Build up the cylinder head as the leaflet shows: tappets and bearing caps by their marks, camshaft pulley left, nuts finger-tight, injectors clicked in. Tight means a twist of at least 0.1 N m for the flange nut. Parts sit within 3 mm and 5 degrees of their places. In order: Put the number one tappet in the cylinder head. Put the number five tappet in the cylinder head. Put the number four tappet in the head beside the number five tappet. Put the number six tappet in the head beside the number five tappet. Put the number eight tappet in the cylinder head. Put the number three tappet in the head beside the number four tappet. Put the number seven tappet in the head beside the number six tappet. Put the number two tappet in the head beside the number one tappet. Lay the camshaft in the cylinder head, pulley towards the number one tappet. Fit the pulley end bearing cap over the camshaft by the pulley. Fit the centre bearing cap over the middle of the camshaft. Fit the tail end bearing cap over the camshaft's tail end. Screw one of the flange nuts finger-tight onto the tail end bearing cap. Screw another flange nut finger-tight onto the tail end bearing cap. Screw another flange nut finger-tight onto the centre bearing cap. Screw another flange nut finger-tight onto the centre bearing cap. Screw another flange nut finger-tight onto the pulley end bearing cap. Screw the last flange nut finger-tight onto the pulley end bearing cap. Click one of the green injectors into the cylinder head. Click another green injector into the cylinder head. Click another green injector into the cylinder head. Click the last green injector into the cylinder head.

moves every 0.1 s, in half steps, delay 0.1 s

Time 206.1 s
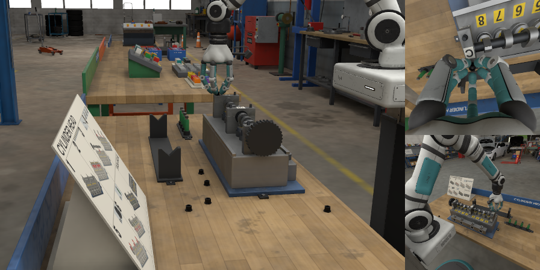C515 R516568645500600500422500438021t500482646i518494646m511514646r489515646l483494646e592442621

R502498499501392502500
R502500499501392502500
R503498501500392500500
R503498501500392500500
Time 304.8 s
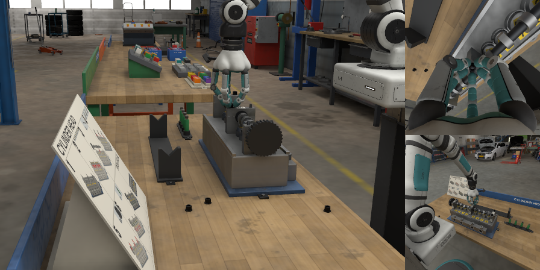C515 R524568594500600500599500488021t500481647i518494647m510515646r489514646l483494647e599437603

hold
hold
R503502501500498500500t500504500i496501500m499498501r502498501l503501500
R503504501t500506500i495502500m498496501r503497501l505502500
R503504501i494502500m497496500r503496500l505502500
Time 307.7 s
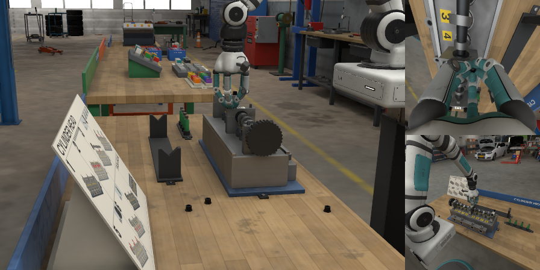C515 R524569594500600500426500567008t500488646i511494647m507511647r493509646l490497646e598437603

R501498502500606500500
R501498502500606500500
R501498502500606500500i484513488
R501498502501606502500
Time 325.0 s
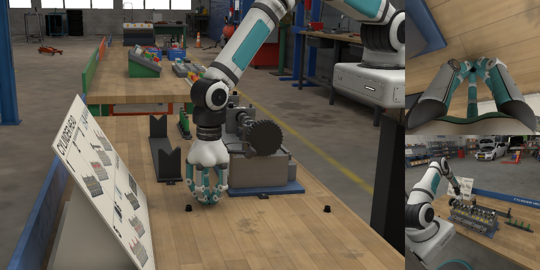C515 R507613521500600500412500453012t500488648i514496647m509512648r491512647l487496648e569480562

Rt500506497i496502497m495494496r504494496l508503496
R503494501t500510495i491503494m491490493r508489494l513504493
R503476501t500512493i488504491m490487490r510487491l516505490
R503450501500496500500t500511494
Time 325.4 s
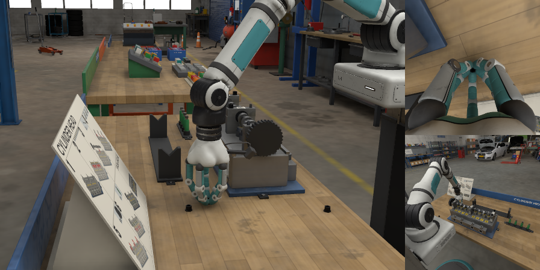C515 R507613521500600500412500453010t500489647i512496646m508511647r492511647l488496647e569480562

R501420504500482500500i489504493m490488491
R502398506500466500500i490504494
R503388509500456500500m489489491
R507386512500448500500
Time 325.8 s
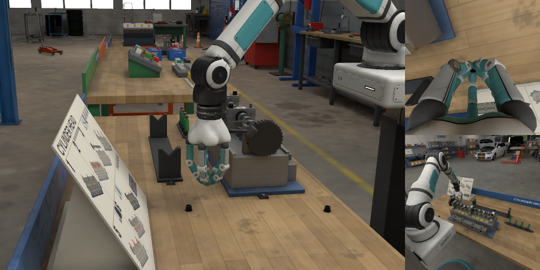C515 R507598521500600500418500442009t500489647i511496645m509510647r492511647l489497647e574470565

R508388516500442500500
R510390522500438500500
R513392529500434500500
R516394537502430499500
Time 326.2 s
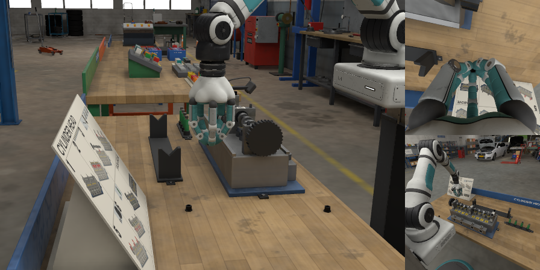C515 R509574525499600500449499414009t500489647i511496645m509510647r492511647l489497647e582457572

R520398548502426499500
R526408561502426499500
R533422573500424500500
R537438584500424500500m488489491r509487491
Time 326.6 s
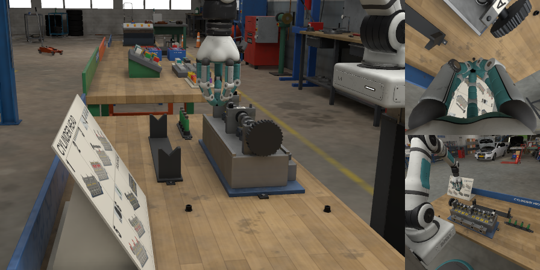C515 R512555533499600500494500400009t500489647i511496645m509510647r492511647l489497647e592445581

R539460594502424499500
R543480601502424499500
R544498603502426499500
R545508605502428499500
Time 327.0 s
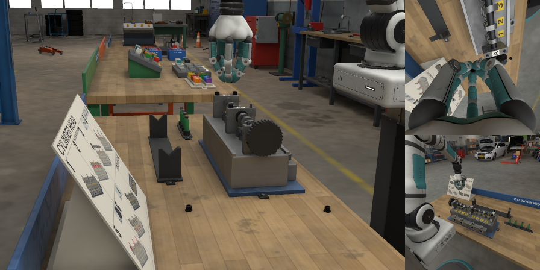C515 R521544554499600500554500416009t500489647i511496645m508510647r492511647l489497647e605435592

R544512603502430499500
R544512603500434500500
R544516603500440500500
R544520603502446499500i491504495l515505491
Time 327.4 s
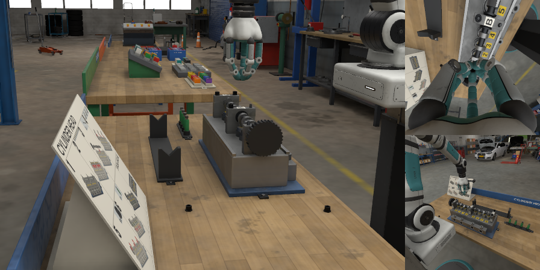C515 R530546576499600499588500453009t500489647i511496645m508510647r492511647l489497647e615431601

R539534590502454499500
R530546572502464499500
R518548543502476499500m487490491
R509542518502488499500
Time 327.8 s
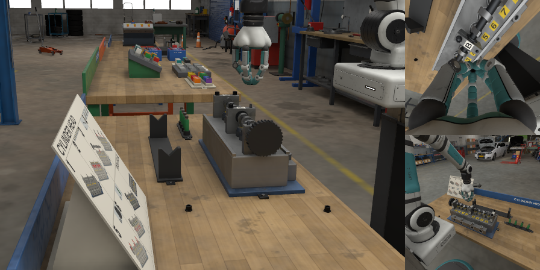C515 R538553595500600499599500486009t500489647i512496646m508510647r492511647l489497647e619430605

R504524505
hold
hold
hold
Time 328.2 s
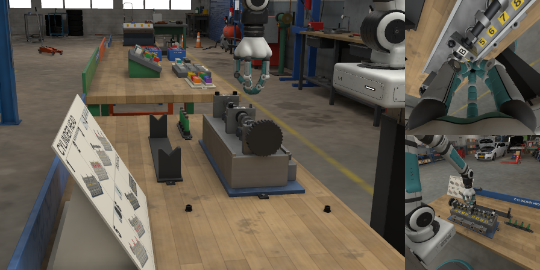C515 R539559597500600500600500491009t500489647i512497646m508511647r492511647l489496647e616431605

hold
Rm488489491r510487490l515506490
hold
hold
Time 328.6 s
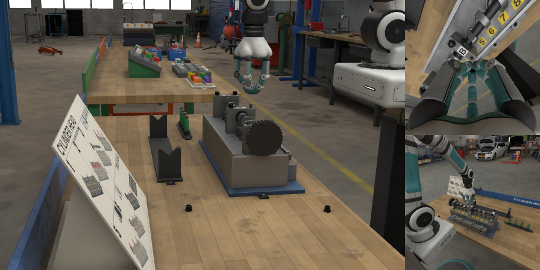C515 R539559597500600500600500491009t500489647i512497646m508511647r492511647l489497647e616431605

R498512501
R496528499
R496534499
R501532502
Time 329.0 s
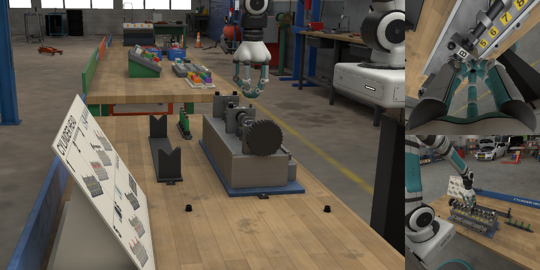C515 R539562596500600500600500491009t500489646i512497646m508511647r492511647l489497647e614431605

R503524503
R503516503
R501510502
R503506501
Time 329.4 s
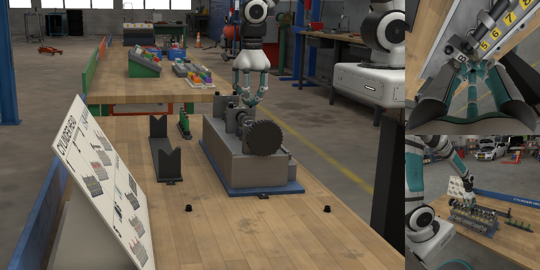C515 R538568596500600500600500491009t500489646i512497646m508511647r492511647l489497647e609433604

R501502502498508501500i491503495r511488491l514506491
R501502502498518501500
R501502502500538500500
R501502502500558500500
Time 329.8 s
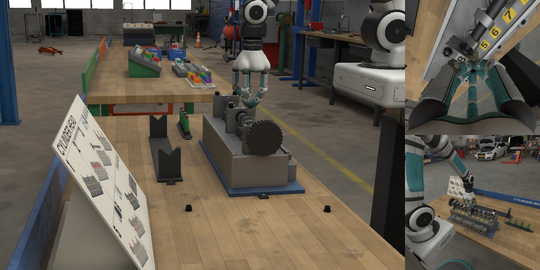C515 R538568596500600500599500485009t500490646i512496646m508511647r492511647l489497647e609433604

R503502501500580500500
R503500503500598500500
R503502503500606500500
R503502501500606500500
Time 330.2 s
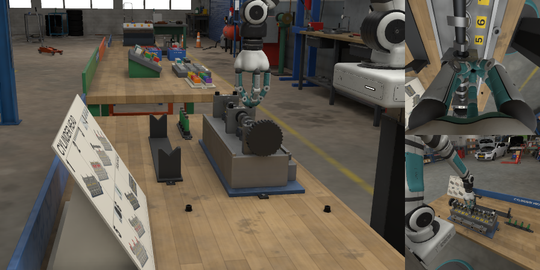C515 R538568597500600500569500428009t500490646i512496646m509511647r492511647l489497647e609433604

R503500501500606500500
R504500501500606500500
R504502501500606500500
R504502501500606500500
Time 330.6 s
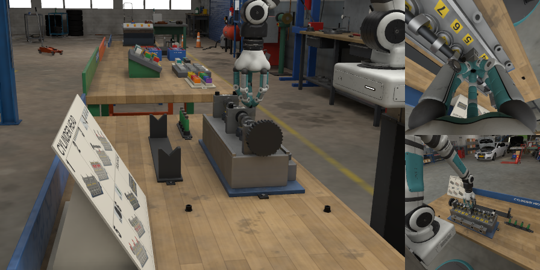C515 R539568597500600500498500400009t500489646i512496646m509511647r492511647l489497647e609433604

R504500501500606500500t500509495i492504495m486489490l514505491
R504500499500604500500
R502500499500604500500
R502500499498606501500
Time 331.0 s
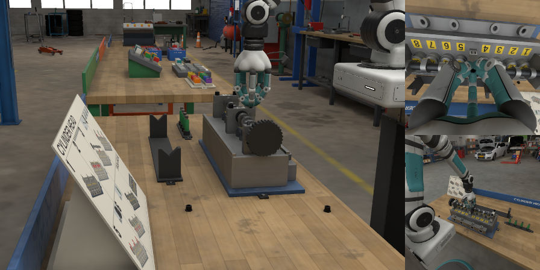C515 R539568597499600500435500424009t500489647i512496646m508510647r492511647l489497647e610432604

R502500499498606501500
R502500499497606499500
R501500497499606498500
R501500497500606500500
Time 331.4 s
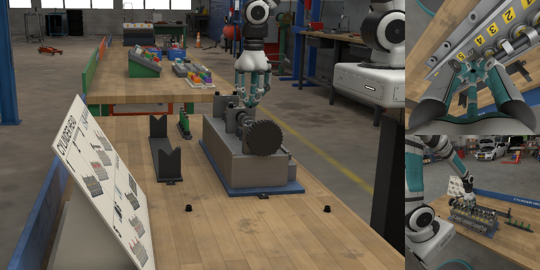C515 R539568597500600500400500492009t500489647i512496646m508511647r492511647l489497647e610432604

R500500500500604500500
R500500500498604501500
R500500500498606501500
R500500500500606500500
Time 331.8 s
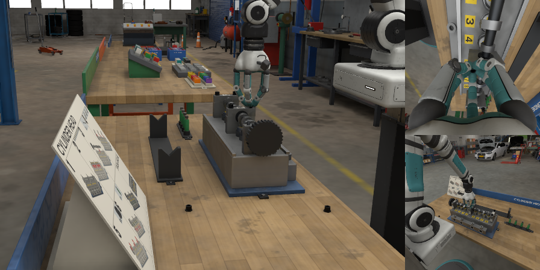C515 R539568596500600500430500571009t500489647i512496646m508511647r492511647l489497647e609433604

R500500500500606500500i493505495m485490490r510487490
R500500500500606500500
R499500503498606501500
R499500503498606501500
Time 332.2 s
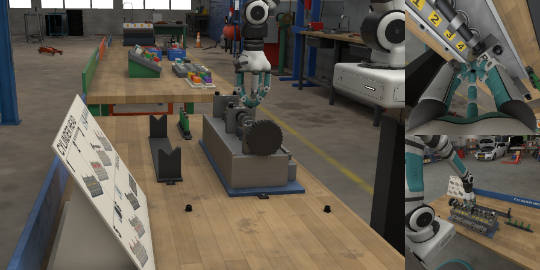C515 R539569596500600500501500600009t500490646i512497646m508511647r492511647l489497647e609433604

R501500502500606500500
R501500502500604500500
R501500502500604500500
R501500502500606500500
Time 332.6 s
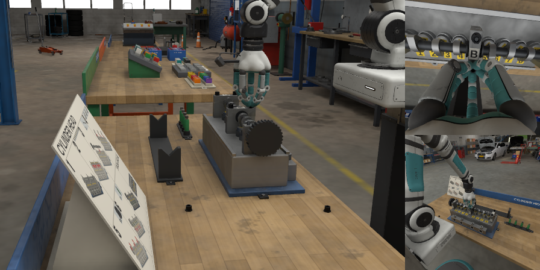C515 R539569596500600500571500571009t500489646i512497646m508511647r492511646l489497647e609433604

R501500502500586500500
R503500501500544500500
Ri492503496m486489490r512488491l513506492
R503498501500502500500
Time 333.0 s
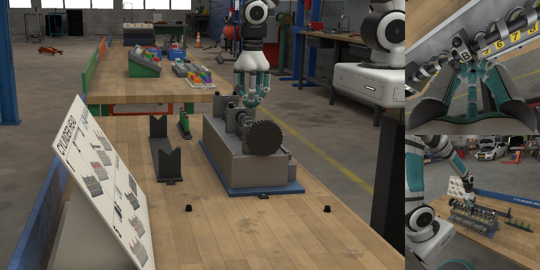C515 R539569596500600500596500529009t500489647i512497646m508511647r492511646l489497647e609433604

hold
hold
R503500501500502500500t500505498i496502498m492493495r506493495l508504496
R503500501500504500500t500501500i499500500m499499500r501499500l501500500
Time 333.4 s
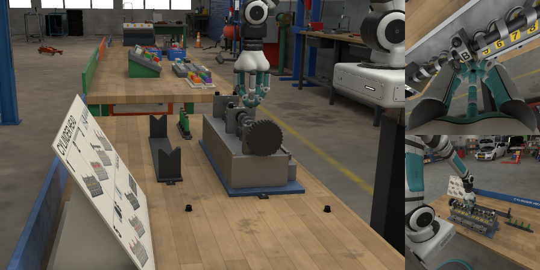C515 R539569596500600500596500528009t500489647i512496646m508511647r492511647l489497647e609433604

R503498501500498500500t500499500i501500500m500501500r500501500l500499500
R503498501500486500500l500500499
R503498501500458500500t500499499i501500499m500501499r500501499l499500499
R503496501500430500500i501500499m500501499r499501499l499500499
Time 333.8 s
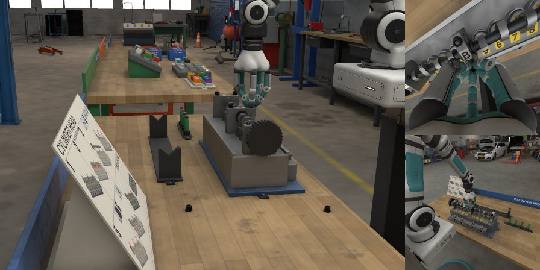C515 R539568596500600500594500535013t500487647i514496647m509512648r491512647l488496647e609433604

R501494504498410501500t500496499i504498499m502504499r497504499l496499499
R501494504498398501500t500494500i506498500l495498500
R503496501500394500500t500495500i505498501m501502500r498502500
R503498501501394502500t500498500i502499501l498499500
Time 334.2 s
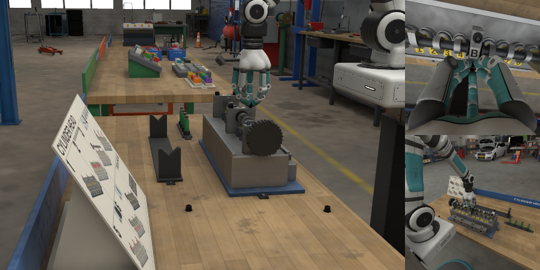C515 R539568596500600500551500586021t500483647i518495646m511515646r489515646l484495646e610432604

R501498502500396500500i499500501
R501498504500396500500
R501500502500394500500
R503500501500394500500
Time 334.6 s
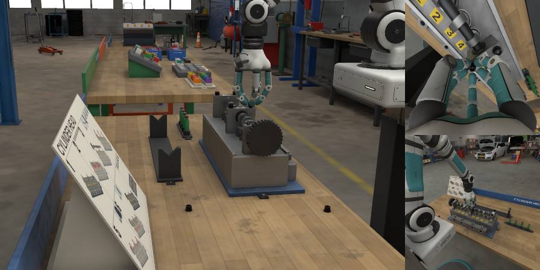C515 R539568596500600500476500597022t500482647i518494647m511515647r489515646l483494646e610432604

R503498501500396500500
R503498501500396500500
R501498502500394500500
R501498502500394500500
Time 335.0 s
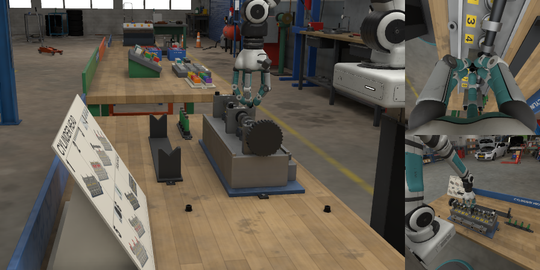C515 R539568596500600500414500552022t500482646i518494647m511515647r489515646l483494646e610432604

R501498502500396500500
R503500501500396500500
R503500501500394500500
R503498503500394500500
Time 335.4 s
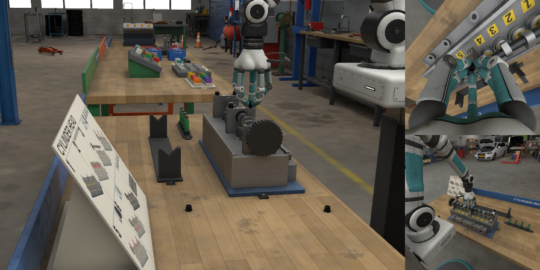C515 R539568596500600500403500477022t500482646i518494647m511515647r489515646l483494646e610432604

R501498504500394500500
R501498502500396500500
R501498502500396500500
R503498501500394500500
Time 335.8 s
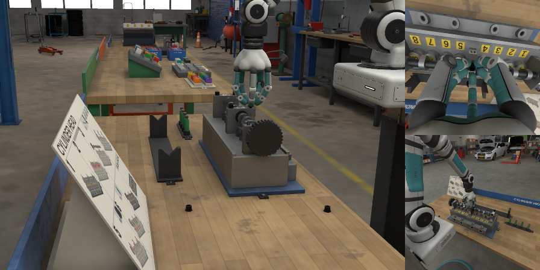C515 R539568596500600500447500415022t500482646i518494647m511515647r489515646l483494646e610432604

R503500501500394500500
R503500501500394500500
R501498502501396502500
R501498502501396502500
